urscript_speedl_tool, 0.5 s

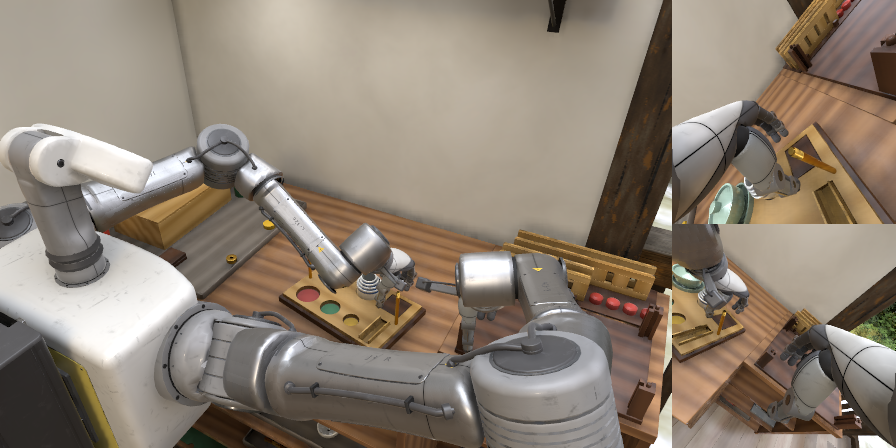R 229 690 667, 0 100 0, 41 0 91, 70, tips 12 8 134, 25 94 136, 6 94 135, -11 94 131. L 115 806 886, -8 99 11, -67 3 -74, 66, tips 12 -10 134, 26 -93 135, 7 -92 135, -11 -45 64. Base. Camera 866, -1 57 82, 100 2 0

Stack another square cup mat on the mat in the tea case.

speedl(in_tool([0.000, 0.000, 0.000, 0.00, 0.00, 0.00]), a=5) # right
rq_move(83) # right
set_thumb([0.000, 0.000, 0.000]) # right
set_index([0.000, 0.000, 0.000]) # right
set_middle([0.000, 0.000, 0.000]) # right
set_ring([0.000, 0.000, 0.000]) # right
speedl(in_tool([-0.097, 0.025, -0.170, 0.02, 0.02, 0.17]), a=5) # left
rq_move(86) # left
set_thumb([0.000, 0.000, 0.000]) # left
set_index([0.000, 0.000, 0.000]) # left
set_middle([0.000, 0.000, 0.000]) # left
set_ring([-0.002, 0.001, 0.006]) # left
set_base([0.000, 0.000, 0.000])
